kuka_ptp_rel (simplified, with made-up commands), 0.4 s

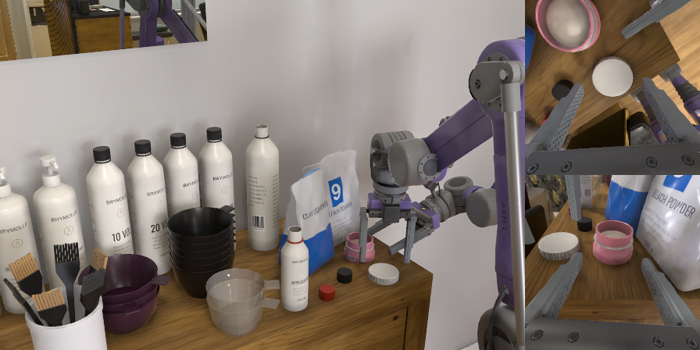R joints 9 42 150 74 91 83, 459 -27 27, 11 95 -29, 99 -11 -1, 80. L joints -19 9 123 -2 84 163, 375 43 51, 0 0 -100, -58 -81 0, 80. Torso joints 304. Camera -344 776 649, 79 -48 -38, -52 -85 -2

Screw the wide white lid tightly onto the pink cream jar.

R: PTP_REL {A1 -2.02, A2 0.53, A3 0.29, A4 -0.02, A5 -1.94, A6 0.57}
L: PTP_REL {A1 0.05, A2 1.83, A3 2.75, A4 0.02, A5 0.01, A6 -0.05}
